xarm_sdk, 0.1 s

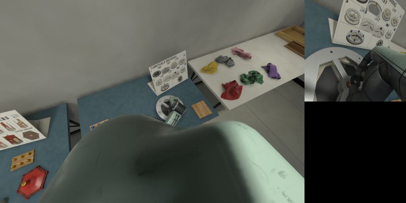R 349 -358 847, 0 0 -100, 83 -56 0, 13, tips 22 33 129, 24 77 131, 8 53 80, -13 50 71. Base. Camera 87 -30 1678, 41 -22 -89, -47 -88 0
arm.set_servo_cartesian([349.4, -358.5, 846.5, -179.8, 0.0, 55.8])
arm.set_gripper_position(97)
arm.move_thumb(22.2, 32.9, 129.4)
arm.move_index(23.6, 77.4, 131.0)
arm.move_middle(8.3, 52.9, 79.9)
arm.move_ring(-13.3, 50.4, 70.9)
base.move(0.0, 0.0, 0.0)

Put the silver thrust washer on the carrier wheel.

arm.set_servo_cartesian([349.6, -357.6, 842.1, -181.2, 1.1, 55.8])
arm.set_gripper_position(0)
arm.move_thumb(22.2, 35.0, 128.3)
arm.move_index(24.3, 72.9, 128.8)
arm.move_middle(8.3, 53.1, 80.1)
arm.move_ring(-13.4, 50.3, 72.0)
base.move(0.2, 0.0, 0.0)
